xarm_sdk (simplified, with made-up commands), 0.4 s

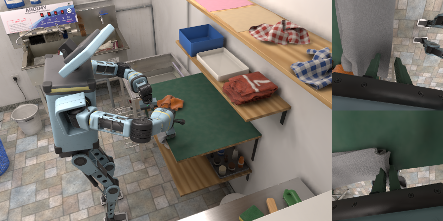R 462 -214 913, 1 19 -98, 0 -98 -19, 8. L 415 21 909, 8 -2 -100, -99 14 -8, 33. Base. Camera 157 -1357 2092, 20 75 -64, 95 -30 -5
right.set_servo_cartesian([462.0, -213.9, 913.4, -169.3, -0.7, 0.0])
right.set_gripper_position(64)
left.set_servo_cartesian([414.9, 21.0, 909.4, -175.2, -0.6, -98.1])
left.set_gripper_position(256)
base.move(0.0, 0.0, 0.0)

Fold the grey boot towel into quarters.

right.set_servo_cartesian([461.8, -213.9, 912.9, -169.2, -0.7, 0.1])
right.set_gripper_position(41)
left.set_servo_cartesian([397.5, 22.2, 909.9, -175.3, -0.6, -97.9])
left.set_gripper_position(296)
base.move(-0.1, 0.0, 0.0)
